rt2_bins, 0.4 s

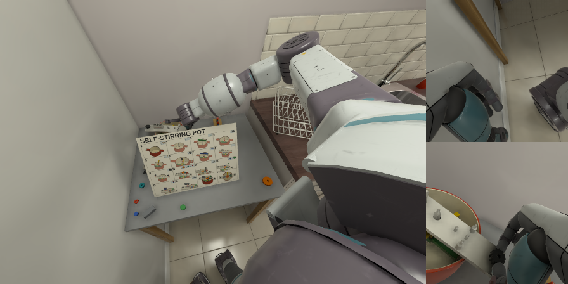R 690 -299 889, 3 -2 -100, 84 -53 4, 8, tips 22 37 133, 27 76 135, 9 55 88. L 79 221 561, -45 -1 -89, -89 0 45, 30, tips 21 -33 153, 30 -83 154, 6 -83 155. Base. Head -36 51. Camera 105 -45 1531, 51 -37 -78, -59 -81 0

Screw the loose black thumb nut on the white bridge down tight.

0 128 128 128 128 128 128 224 126 121 129 128 136 130 128 128 128 128 128 128 128 128 128 191 128 128 128 128 128 128 128 128 128 128 128 128 128 128
